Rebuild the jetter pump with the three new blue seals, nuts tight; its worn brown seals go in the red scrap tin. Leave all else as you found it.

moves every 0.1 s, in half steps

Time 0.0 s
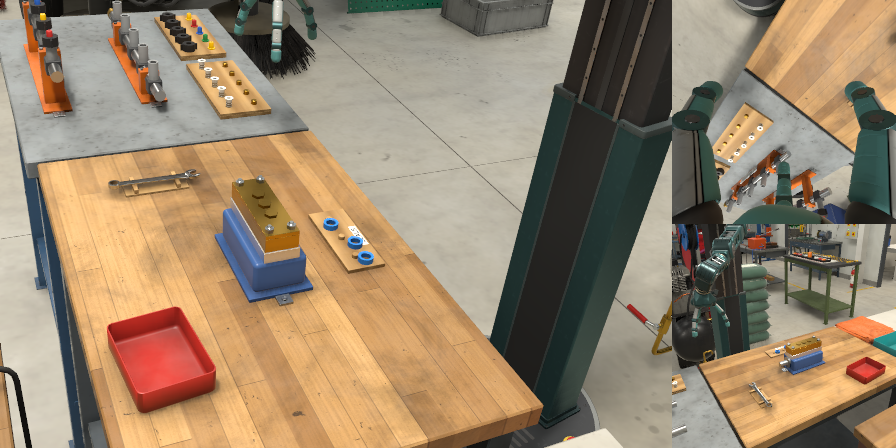C534 R482644625500600500417500444148t500416653i573542653m427542653e531574604

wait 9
R500500497
R494502479499492502500t500506500i495497500m505497500
R486506457499484502500t500512500i490494500m510494500
R482510431499474502500t500511500i490494500m510494500
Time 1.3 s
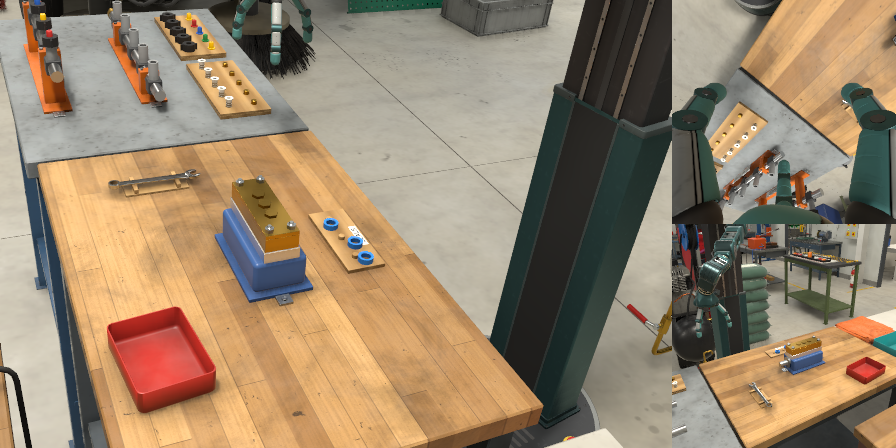C534 R480645620499600499421499439138t500422653i567539653m433539653e531576601

R479510410496468502500t500509500i491495500m509495500
R481514394495462503500t500506500i491495500m509495500
R485514386495458503500t500505500i491495500m509495500
R493514383496458502500t500505500i491495500m509495500
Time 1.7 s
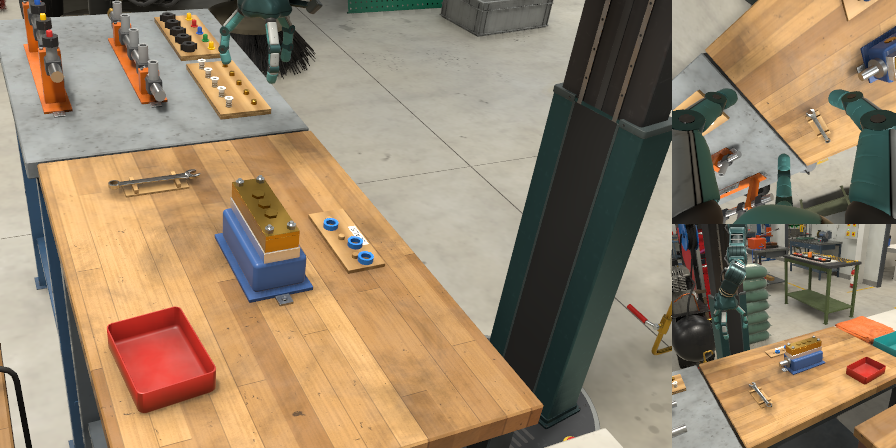C534 R476648598498600496441496420114t500433653i555532653m445532653e532583588

R499512385496458502500t500507500i491495500m509495500
R507512384497456503500t500508500i490494500m510494500
R513512384497456503500t500508500i490494500m510494500
R520510384496456502500t500508500i490494498m510494498
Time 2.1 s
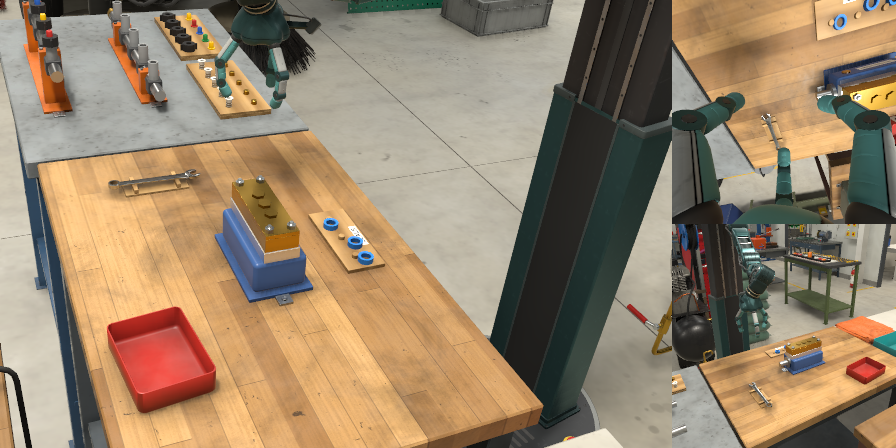C534 R477650572499600493470493405090t500442653i544525653m456525653e537591573

R526510387496458502500t500508500i490494493m510494493
R533510387497456500500t500508500i490494488m510494488
R541508391499456502500t500510498i489494486m511494486
R548508394499456502500t500512492i490494490m510494490
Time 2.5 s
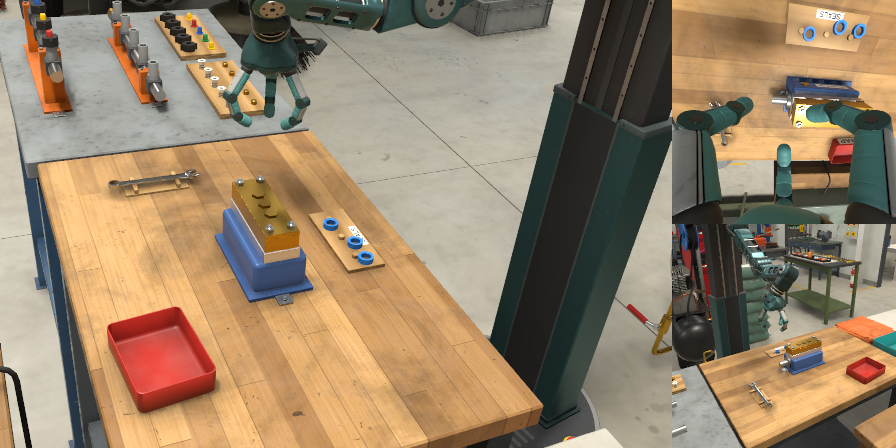C534 R484652547500600492503491400061t500453652i530517641m470517641e545598561

R554508397499454502500t500512488i491495495m509495495
R560508399500454500500t500512487i491495499m508495499
R566506404500454500500t500511491i491495500m509495500
R572504409502452501500t500509496i496497500m504498500
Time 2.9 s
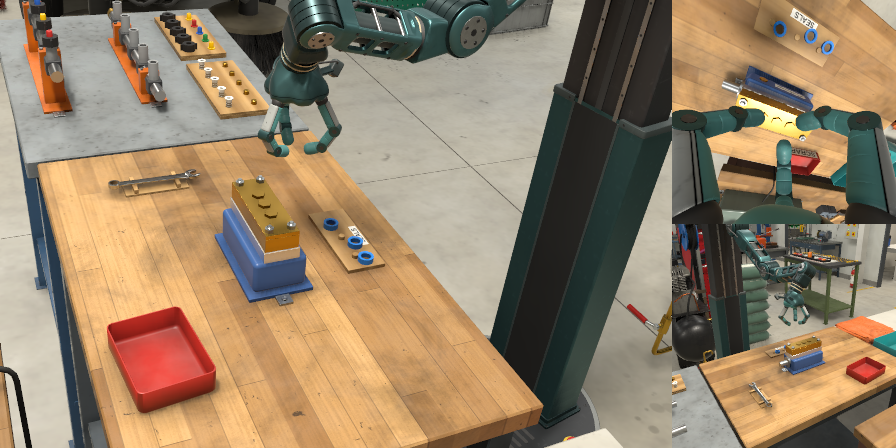C534 R498654525503600492538492408034t500469638i519511637m481511637e556605550

R578506414500452503500t500506499i496498500m504497500
R586504418500452503500t500505500
R591502424503452503500t500504500
R594502430503452503500t500507500
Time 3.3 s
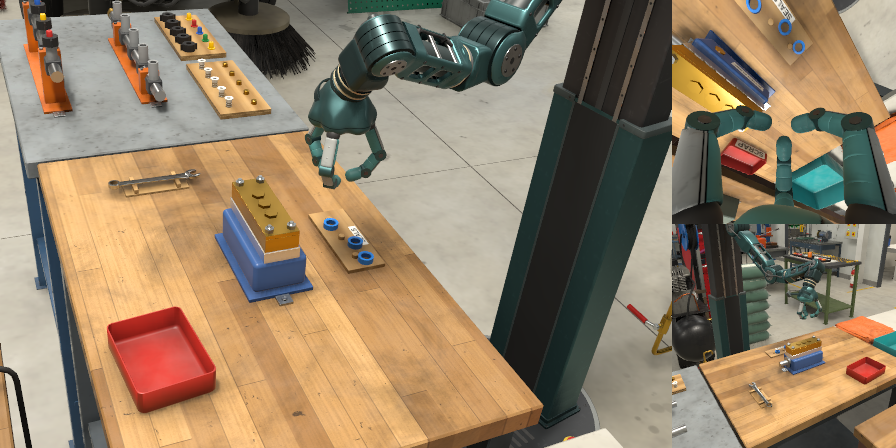C534 R516655507503600495569495428023t500476637i516509637m484509637e570612544

R598502438503450503500
R594500448503452503500t500502498i497498498m503498498
R587498458505458504500t500505496i491495494m509495494
R568498471503468503500t500501500i501500500m499500500
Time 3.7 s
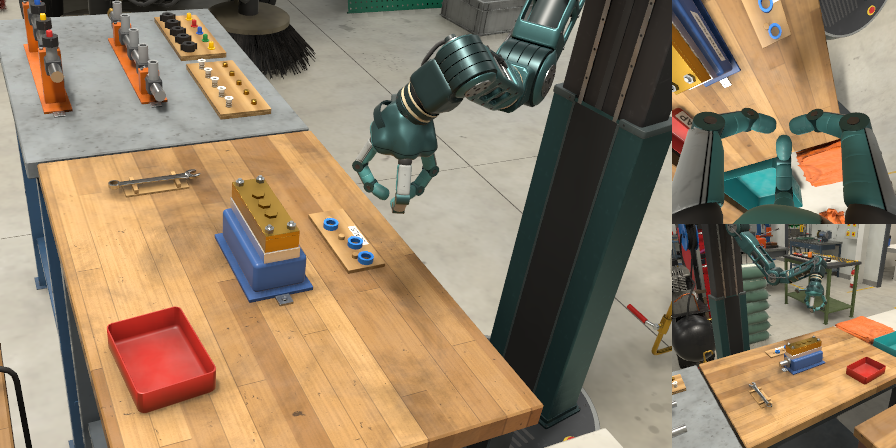C534 R537655495501600499590499456014t500482635i512507635m488507635e584619541

R548500483502478501500i503502502m497502502
R525500492500488500500t500499502
hold
hold
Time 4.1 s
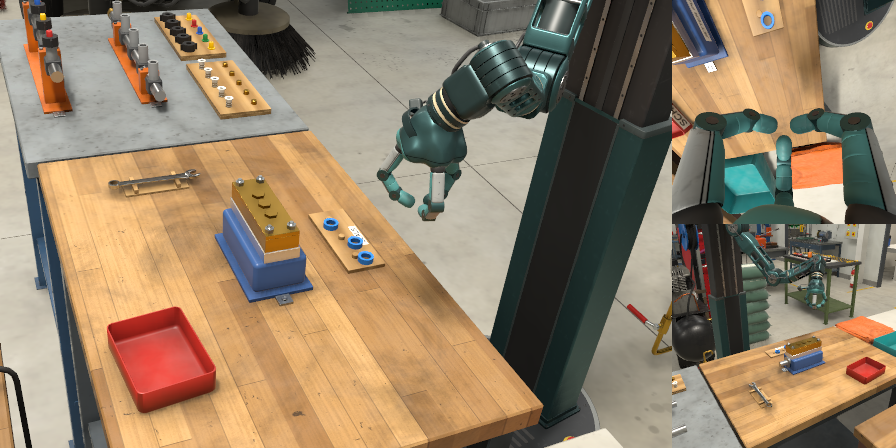C534 R543655493500600500594500466018t500483636i515509636m485509636e588621542

hold
hold
B500500499
B503500492
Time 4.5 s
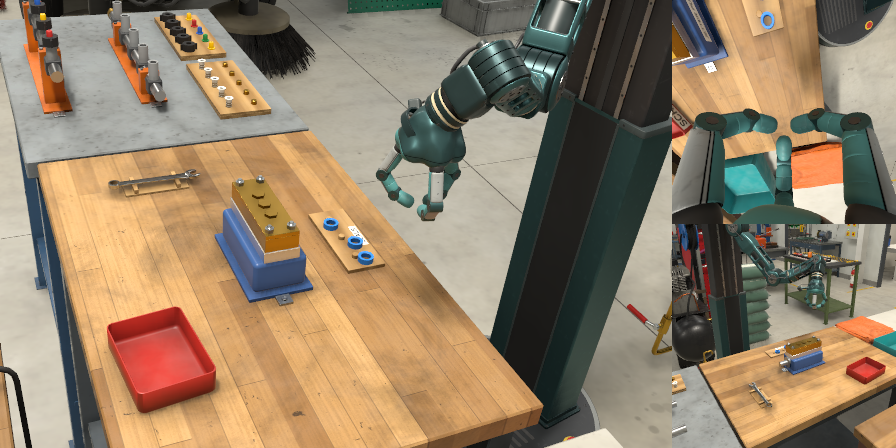C534 R543655493500600500594500466018t500483636i515509636m485509636e588621542

R500500500 B507500479
B512500463
R493502499 B516499449
R492502501 B519499439
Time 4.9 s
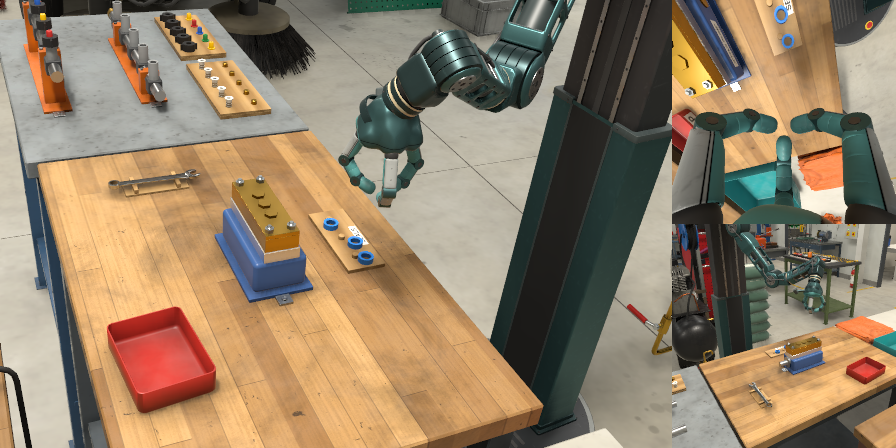C534 R525655502500600500589500454018t500483636i515509636m485509636e578621544

B521499433
B523499430
B523498429
B521499432
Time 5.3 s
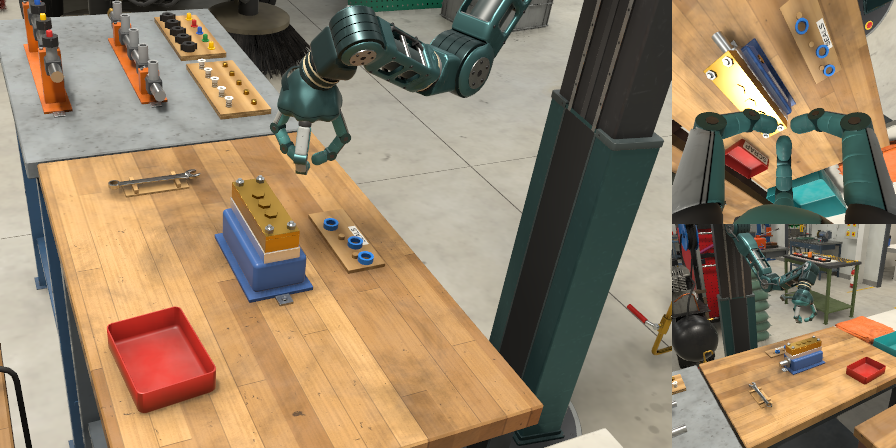C534 R498655522500600500577500436018t500483636i515509636m485509636e559621551

B519499440
B516499450
B512499462
B508500477
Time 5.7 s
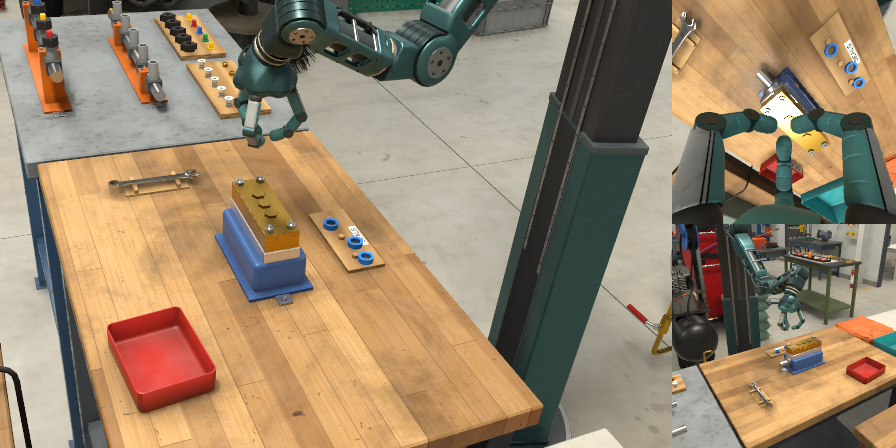C534 R482655538501600500568499426018t500483636i515509636m485509636e545621560

R505498497
hold
hold
hold
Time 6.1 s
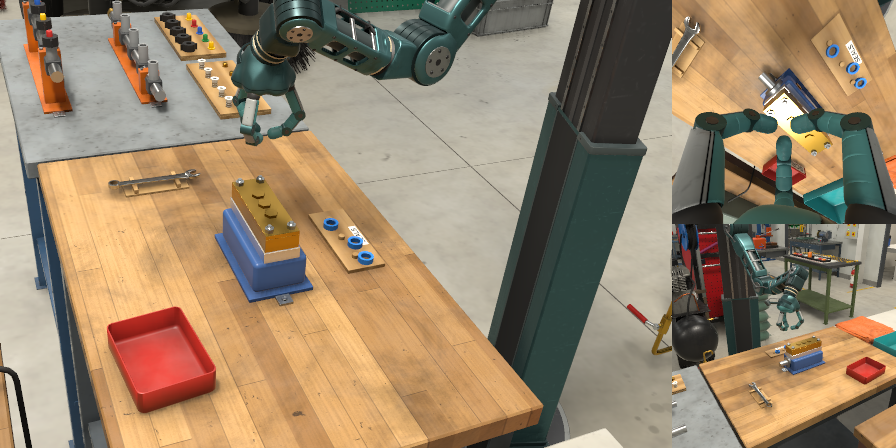C534 R482655538500600500567500426018t500483636i515509636m485509636e544620560

hold
hold
R499504502497512500500
R500508500496526502500
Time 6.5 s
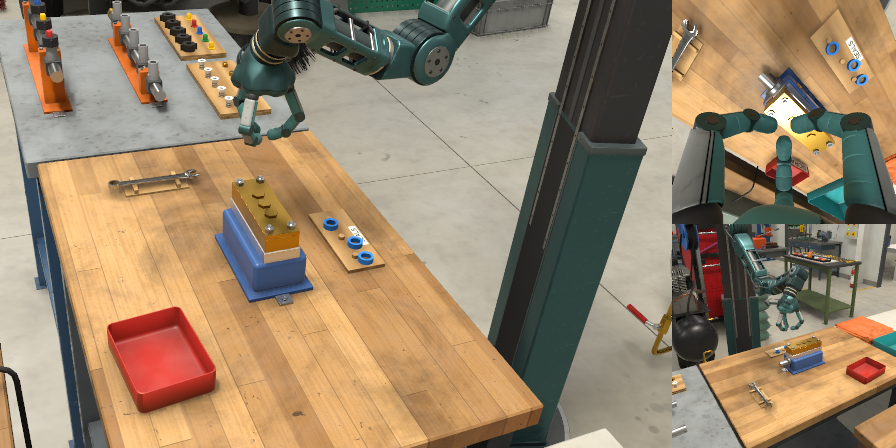C534 R482655538500600498562499422018t500483636i515509636m485509636e544620560

R501522498493542505500
R503536497492554506500
R501546498492558506500
R498548499492554506500
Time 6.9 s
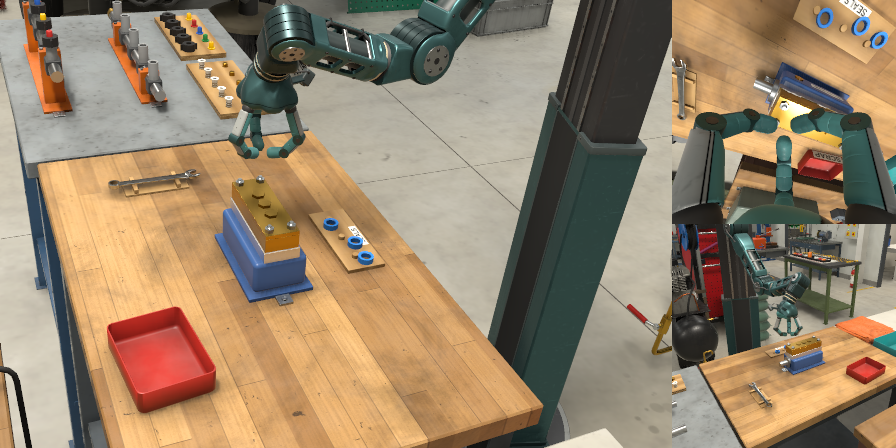C534 R482663537494600494528496404018t500483636i515509636m485509636e544620560

R500546500495538506500
R500538500497520503500
R501522498499508502500
hold
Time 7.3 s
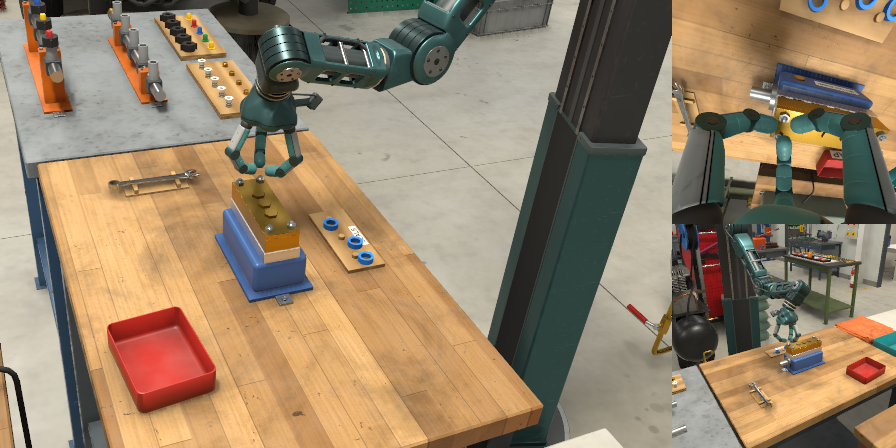C534 R482670537490599493514495401018t500483636i515509636m485509636e544620560

hold
hold
R499504502501498498500
R500508500503496500500
R500514500502494501500
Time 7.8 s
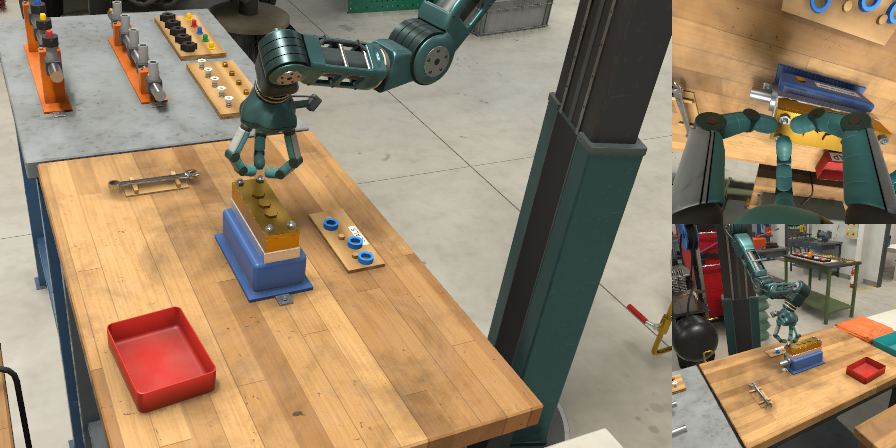C534 R482671537490599494516496401018t500483636i515509636m485509636e544620560

R503520500502492501500
R503516500503492503500
R502510501502494501500
R500506500
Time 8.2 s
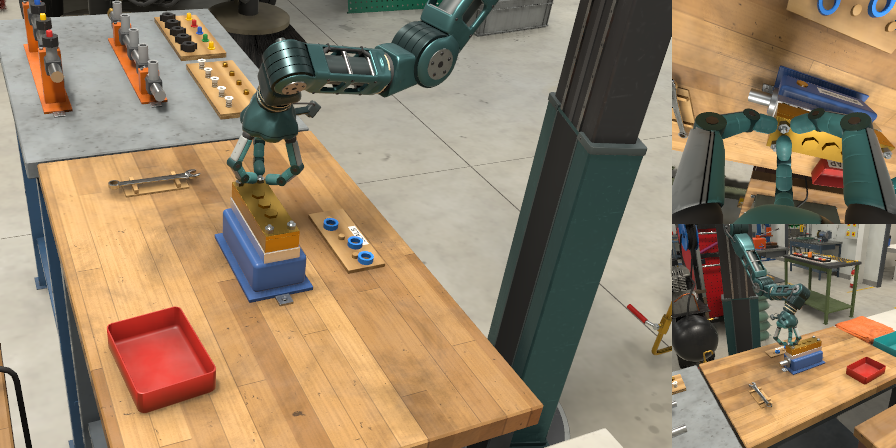C534 R482674537490599495521497402018t500483636i515509636m485509636e545622561

hold
hold
hold
R500500500502498501500t500505500i496498500m504498500
hold
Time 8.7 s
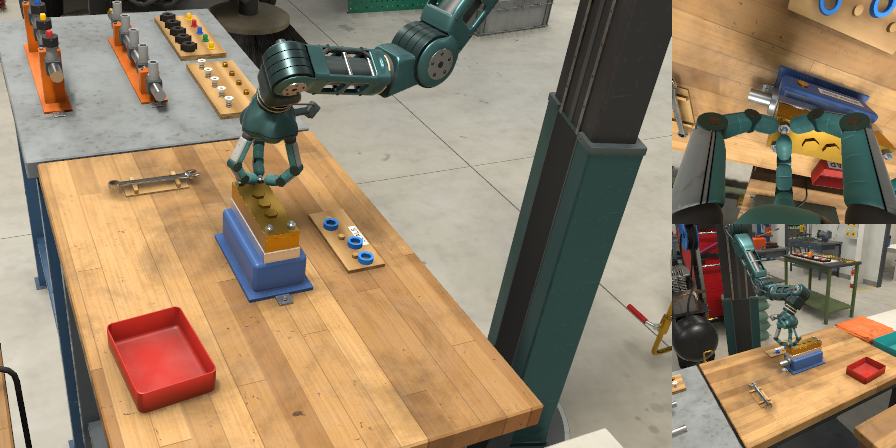C534 R482675537490599495522498402014t500485637i513508637m487508637e546622561

R500500500500498500500t500505500i496497500m504497500
R500500500500490500500t500499500i496497500m504497500
R500500500504460501500t500499500i500500499m504497500
R500500500507426504500t500504497i495497496m504497496
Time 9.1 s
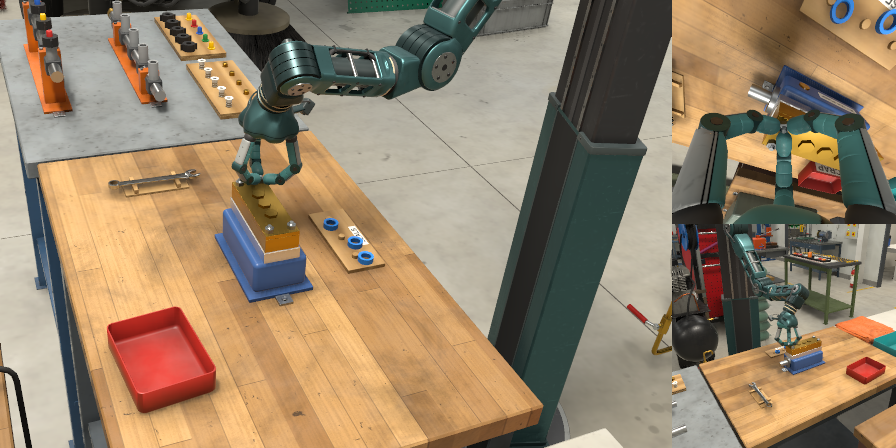C534 R482674537490599495542500409009t500486637i512507637m491505637e547623562

R500502500509402505500m504498496
R502502501512388505500t500504498
R500502503512382507500i494497496
R500502503512384507500t500504498i494496496m504498497
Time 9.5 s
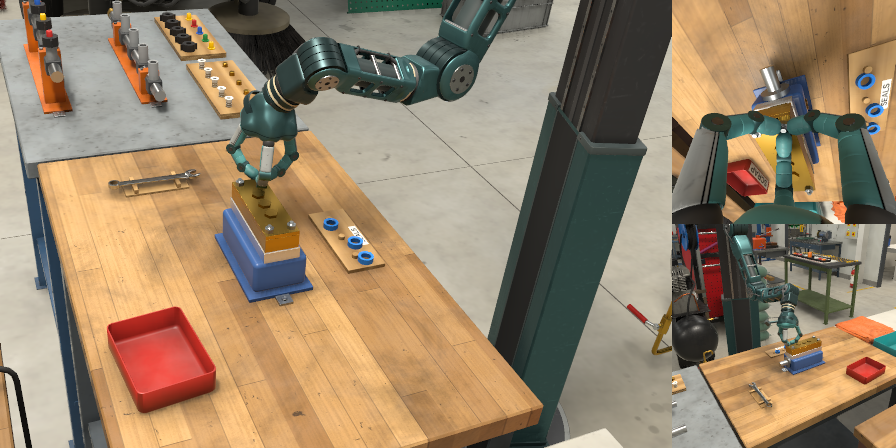C534 R482674537490599495595508470008t500487636i511507636m490506636e557631569

R499502502512386507500t500505498i493496496m505497497
R499502502511392506500t500505497i492496495m506497496
R497502500506428505500
Rt500506496i491495493m507496495
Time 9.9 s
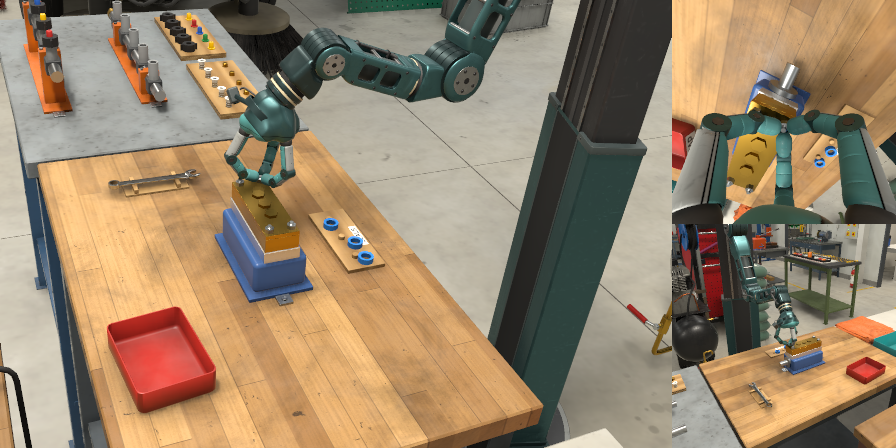C534 R482674537489599496594511533008t500487636i511506637m490506636e561634576

R497502500500494500500
Rt500507495i489494492m509495494
hold
Ri490495492m508496494
Rt500503498i496498497m504498498
R499502502498504499500t500499500i501500500m499500500
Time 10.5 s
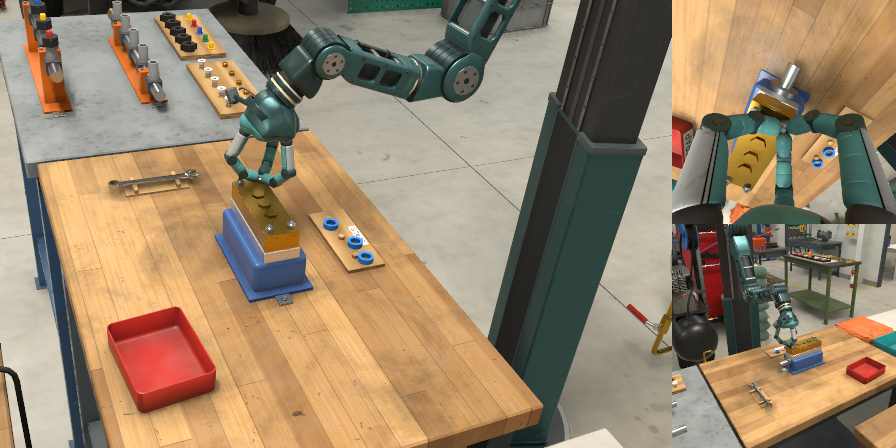C534 R482674537490599496593511534008t500488636i511506637m490506636e561634576

R499502502498520499500
R499502502497538497500t500498500i502501500m498501500
R500502500493568496500t500497500i503502500m498501500
R500502500489598494500m498501500
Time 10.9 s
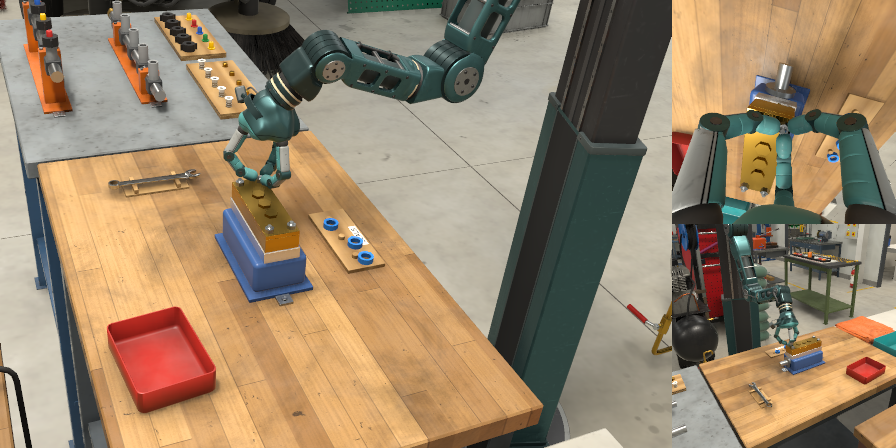C534 R482675538490599495599510504012t500485636i513507636m488507636e561633574

R498500499488612495500
R497498497488616495500t500499500
R498500499488616495500
R498500499489616494500m499500500
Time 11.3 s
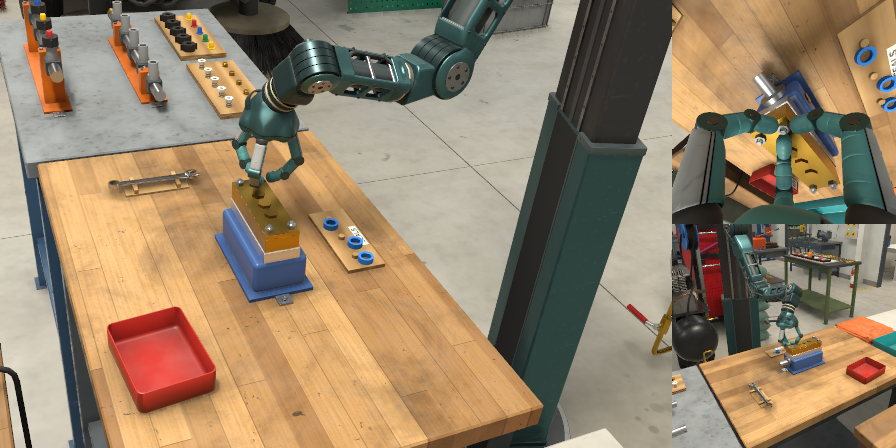C534 R482675538490599495568503427015t500484636i514508636m487507636e553628566

R498498499489616494500
R498498499489612494500
R499498502493576496500
R500498503498530499500
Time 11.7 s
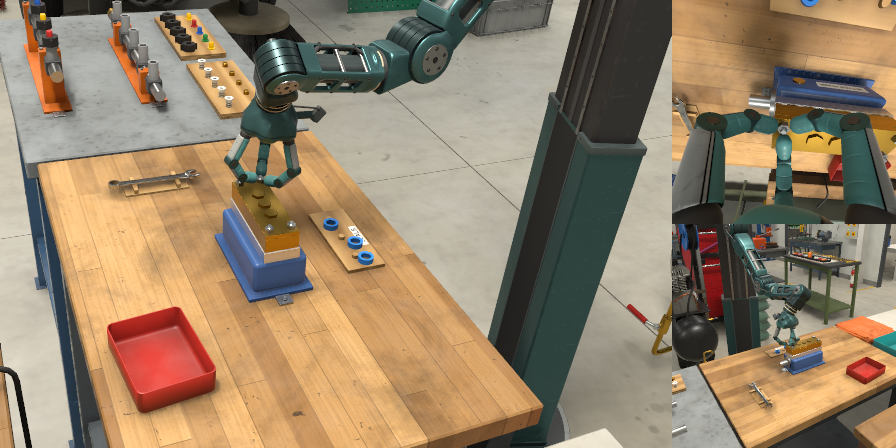C534 R482674537489599495499495400016t500483636i514508636m487508636e543619560

hold
R500500500498500499500m499501501
hold
hold
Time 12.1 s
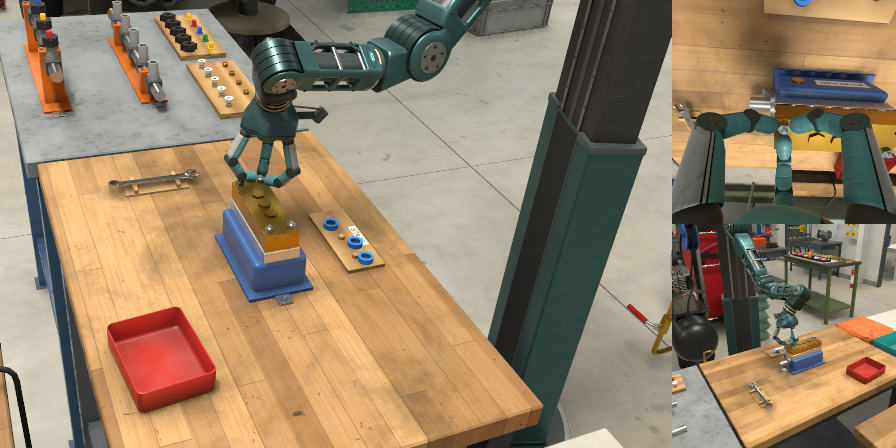C534 R482674538490599495496495400016t500483636i514508636m486508636e542619560

R498502499500498500500t500501500i499499500m501499500
R498502499502494501500t500505500i496497500m504498500
R501502498502478501500m504498500
R501502498504458501500t500504500i496497500m504498500
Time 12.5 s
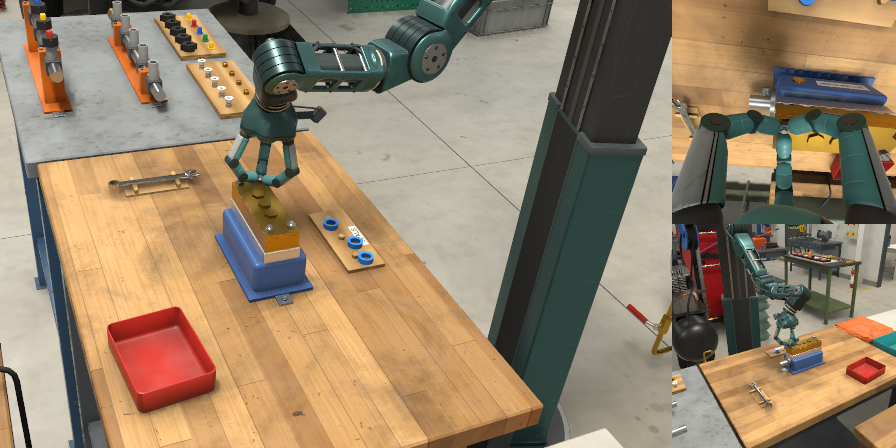C534 R482674537490599495504495400010t500487636i512507637m489506636e543620560

R500502500507426504500t500499500i500500499m502499500
R500502500511398506500t500503498i495497496m504498497
R500502500513386506500
R500502500513384506500
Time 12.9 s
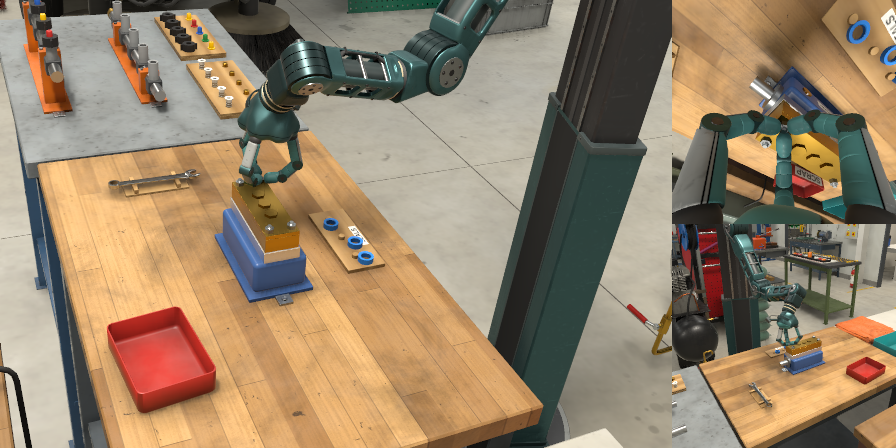C534 R482674537490599495566503425009t500487636i512507637m490506636e552627565

R500502500511382506500
R500502500511384506500t500503498
R500502500512386507500i494496496m504498497
R499502502511394506500t500504498m505497497
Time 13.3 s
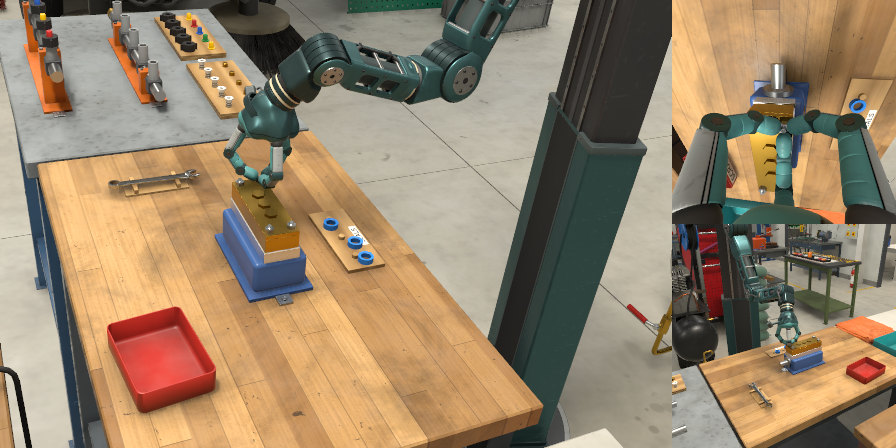C534 R482674537491599496600509502009t500487636i511507637m490506636e560633573

R497502500506430505500t500505497i493496495
R497502500502472504500i492495494m506496496
hold
Rt500506496i491494493m508496495
